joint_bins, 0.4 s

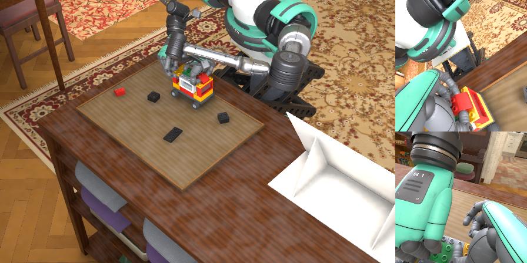R joints 118 36 -91 124 62 -54 96, 467 96 936, -6 52 -85, 97 24 8, 23, tips 17 21 106, 16 74 108, 6 43 74, -10 40 66, -21 39 60. L joints 121 47 -93 100 138 -106 -107, 418 149 926, -1 -5 -100, 97 23 -2, 16, tips 18 -25 106, 17 -67 107, 6 -45 63, -10 -43 56, -22 -41 51. Torso joints 124. Base. Camera 1163 1217 1969, -40 -59 -70, -82 57 -1

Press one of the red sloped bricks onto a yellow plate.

129 128 128 128 129 128 128 63 128 128 128 128 128 128 128 128 128 128 128 128 128 128 128 128 129 128 129 127 129 128 4 128 128 128 128 128 128 128 128 128 128 128 128 128 128 128 128 128 128 128
